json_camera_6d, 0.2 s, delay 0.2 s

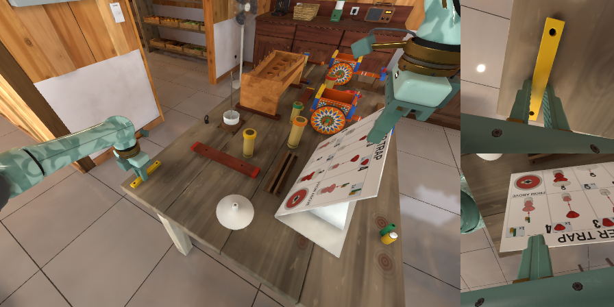R 269 -33 343, 1 70 71, 50 -62 60, 0. L -319 80 674, -2 71 70, 88 35 -33, 17. Base. Head 0 45. Camera 548, 0 -71 -71
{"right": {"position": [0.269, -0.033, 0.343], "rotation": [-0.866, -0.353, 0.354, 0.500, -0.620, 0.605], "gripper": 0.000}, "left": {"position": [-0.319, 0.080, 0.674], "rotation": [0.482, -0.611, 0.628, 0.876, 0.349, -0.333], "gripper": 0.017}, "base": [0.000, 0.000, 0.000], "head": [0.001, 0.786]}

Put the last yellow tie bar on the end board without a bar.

{"right": {"position": [0.269, -0.033, 0.343], "rotation": [-0.866, -0.353, 0.354, 0.500, -0.620, 0.605], "gripper": 0.000}, "left": {"position": [-0.319, 0.050, 0.643], "rotation": [0.482, -0.614, 0.625, 0.876, 0.343, -0.338], "gripper": 0.000}, "base": [0.000, 0.000, 0.000], "head": [0.000, 0.786]}
